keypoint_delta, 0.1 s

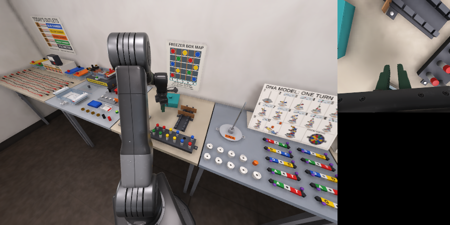R -42 552 650, 0 100 0, 28 0 -96, 15. Base. Camera 1443, 0 67 74, 100 0 0

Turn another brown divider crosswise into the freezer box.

R538500506506500500495500498 B500500500
